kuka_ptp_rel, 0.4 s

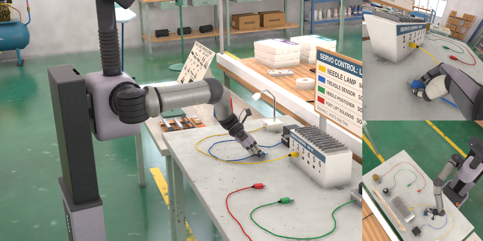R joints 94 -1 46 68 74 85 8, 586 -57 18, 56 -10 -82, -17 -98 0, 6, tips 13 24 104, 13 50 105, 5 37 61, -8 34 54. Torso joints 778. Base. Camera -332 -1651 820, 33 88 -34, 93 -37 -6

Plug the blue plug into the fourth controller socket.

PTP_REL {A1 8.16, A2 10.55, A3 -1.94, A4 14.78, A5 -2.13, A6 -1.37, A7 1.93}
GRIP(0.0)
SET_thumb({thumb_x -1.0, thumb_y -8.2, thumb_z 2.5})
SET_index({index_x -1.0, index_y 8.2, index_z 3.0})
SET_middle({middle_x 0.1, middle_y 0.2, middle_z -3.1})
SET_ring({ring_x 0.0, ring_y 0.0, ring_z -2.9})
